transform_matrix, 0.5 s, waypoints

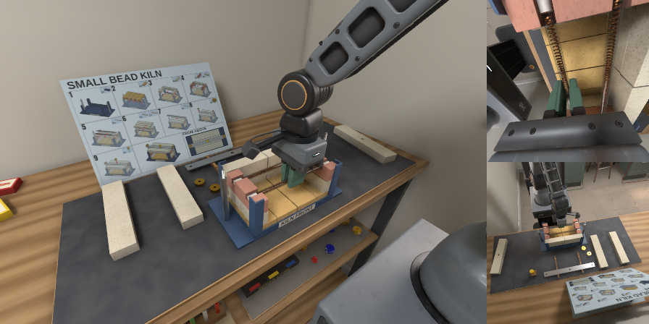R 371 77 109, 0 0 -100, 100 -1 0, 10. Base. Camera 109 361 410, 70 -43 -57, -53 -85 -1
matrix: 0.007 1.000 -0.001 0.371 1.000 -0.007 -0.002 0.077 -0.002 -0.001 -1.000 0.109; gripper: 0.010
base: 0.000 0.000 0.000

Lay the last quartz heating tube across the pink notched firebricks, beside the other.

matrix: 0.007 1.000 0.000 0.371 1.000 -0.007 -0.002 0.077 -0.002 0.000 -1.000 0.109; gripper: 0.021
